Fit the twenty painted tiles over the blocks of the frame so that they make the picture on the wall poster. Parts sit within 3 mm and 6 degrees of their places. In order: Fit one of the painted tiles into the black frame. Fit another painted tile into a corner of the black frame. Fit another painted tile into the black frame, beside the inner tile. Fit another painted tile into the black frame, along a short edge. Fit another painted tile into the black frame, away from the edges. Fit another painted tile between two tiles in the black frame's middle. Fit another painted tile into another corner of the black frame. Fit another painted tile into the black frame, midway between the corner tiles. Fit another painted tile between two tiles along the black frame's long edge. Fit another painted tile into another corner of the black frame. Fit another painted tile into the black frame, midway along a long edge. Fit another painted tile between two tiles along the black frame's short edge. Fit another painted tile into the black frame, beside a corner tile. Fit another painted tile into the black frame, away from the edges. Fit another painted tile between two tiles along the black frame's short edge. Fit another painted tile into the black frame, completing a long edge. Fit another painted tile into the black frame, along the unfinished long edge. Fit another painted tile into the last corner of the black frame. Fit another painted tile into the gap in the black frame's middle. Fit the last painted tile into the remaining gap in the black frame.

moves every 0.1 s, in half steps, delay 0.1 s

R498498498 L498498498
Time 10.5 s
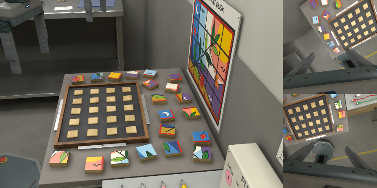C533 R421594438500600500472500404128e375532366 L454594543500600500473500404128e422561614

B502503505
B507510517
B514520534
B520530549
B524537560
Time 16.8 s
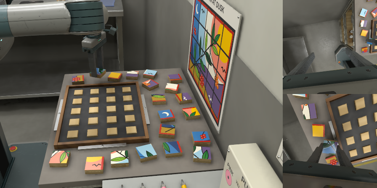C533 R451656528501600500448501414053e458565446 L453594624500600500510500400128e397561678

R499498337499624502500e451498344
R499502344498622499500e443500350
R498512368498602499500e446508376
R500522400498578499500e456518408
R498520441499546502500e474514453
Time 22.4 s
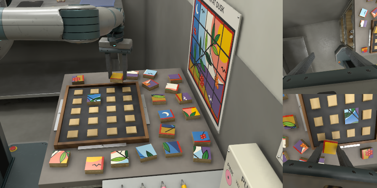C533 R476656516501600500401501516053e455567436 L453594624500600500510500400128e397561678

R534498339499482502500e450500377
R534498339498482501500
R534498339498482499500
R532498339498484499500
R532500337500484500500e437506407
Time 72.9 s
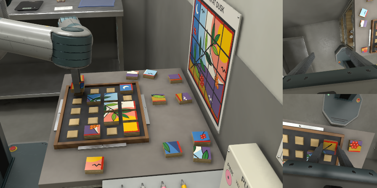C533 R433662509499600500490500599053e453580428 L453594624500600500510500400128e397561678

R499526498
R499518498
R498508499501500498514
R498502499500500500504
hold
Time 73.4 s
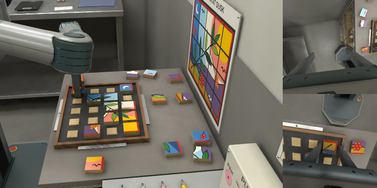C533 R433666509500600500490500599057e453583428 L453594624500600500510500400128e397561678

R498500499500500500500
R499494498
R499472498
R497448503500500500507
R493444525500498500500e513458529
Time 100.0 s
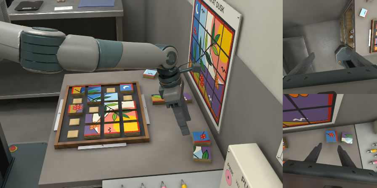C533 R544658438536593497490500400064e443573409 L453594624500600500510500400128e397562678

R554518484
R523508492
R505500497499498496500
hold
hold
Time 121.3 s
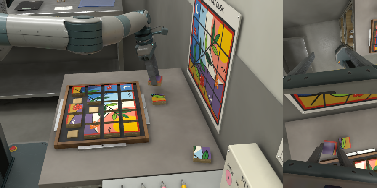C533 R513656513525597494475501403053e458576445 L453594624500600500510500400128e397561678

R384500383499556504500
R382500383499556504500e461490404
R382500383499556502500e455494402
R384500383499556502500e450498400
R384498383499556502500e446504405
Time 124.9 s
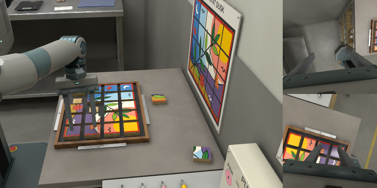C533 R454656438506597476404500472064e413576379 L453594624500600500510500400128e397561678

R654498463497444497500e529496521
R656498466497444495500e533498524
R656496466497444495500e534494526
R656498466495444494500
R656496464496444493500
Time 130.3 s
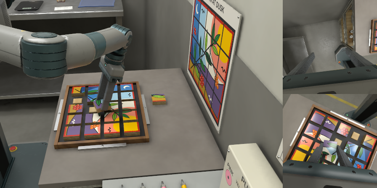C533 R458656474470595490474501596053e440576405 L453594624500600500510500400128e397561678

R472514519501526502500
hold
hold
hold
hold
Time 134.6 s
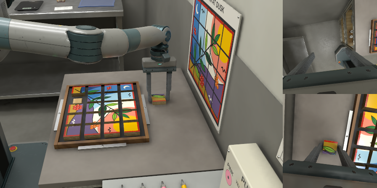C533 R518667496501599486400500490054e458584446 L453594624500600500510500400128e397561678

hold
R498496499
R499472498
R494448498500502500504
R474438497501514498500
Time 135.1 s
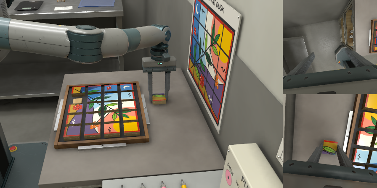C533 R518664497501599486400500490053e458582445 L453594624500600500510500400128e397561678

R443450496500530500500e494466469
R403466491500552500500
R370476490501570502500
R347486489501582502500
R339492489501586502500
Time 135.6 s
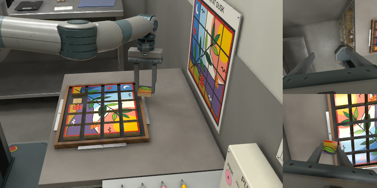C533 R497656495497599487404501529053e454576432 L453594624500600500510500400128e397561678

R336496490499588502500
R334498490501588504500
R336500490501588504500
R336500490501588504500e471506442
R336500490501588502500e472502446
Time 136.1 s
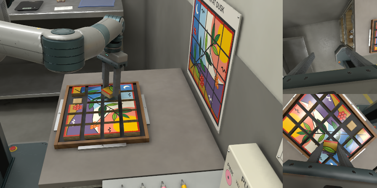C533 R465656494490599491437501578053e449577420 L453594624500600500510500400128e397561678

R341502490499584502500
R365512492501572502500
R398522494501554504500
R440520497501532504500
hold
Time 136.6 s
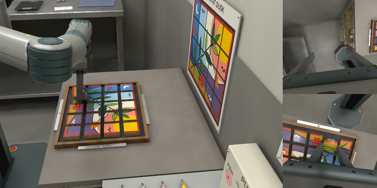C533 R436659492486599498488500599053e443580409 L452594624500600500510500400128e397561678

R492502500
hold
hold
R498512499
R498524499500502500500
R498530501
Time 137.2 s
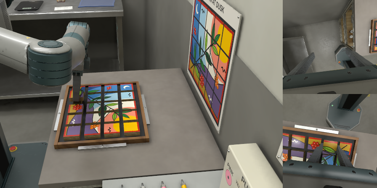C533 R435660492486599498489500599053e443582409 L453594624500600500510500400128e397561678

R498526499
R498516499501500498500
R498508499501500498514
R498502499501500498504
R498496499
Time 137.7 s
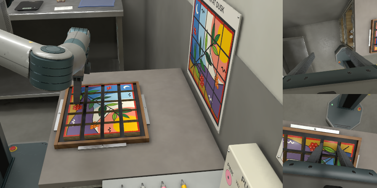C533 R435665492486599498490500600061e443584410 L453594624500600500510500400128e397561678

R498474499
R501446498500500500506
R513434491501500498500e496454493
R525432484501500496540
R545420473500500494540
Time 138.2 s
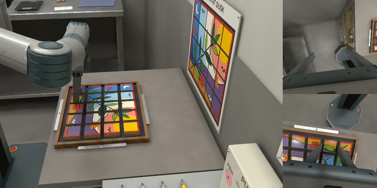C533 R436657492487599499490500600078e442578408 L453594624500600500510500400128e397561678

R562402466500500492535
R574388459501500490500
R577384458501500488500
R575384457501500488500e472442475
R572388458499500487500e474442480
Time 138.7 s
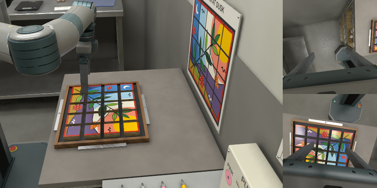C533 R451635484494600500490500600128e436565401 L453594624500600500510500400128e397561678

R562404466499500489500
R547426474
R527456485499500496500
hold
hold
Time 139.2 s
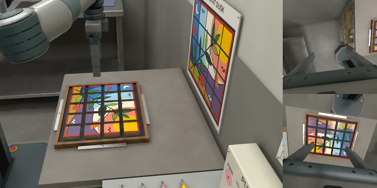C533 R462618478499600500490500600128e433558399 L453594624500600500510500400128e397561678

hold
R498498499
hold
hold
hold
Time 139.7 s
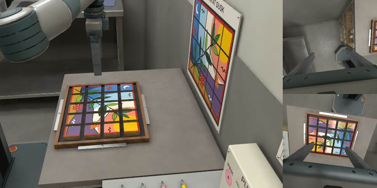C533 R462618478500600499490501600128e433558399 L453594624500600500510500400128e397561678

hold
hold
hold
hold
hold
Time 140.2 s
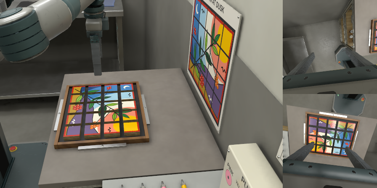C533 R462618478500600499490501600128e433558399 L453594624500600500510500400128e397561678

done
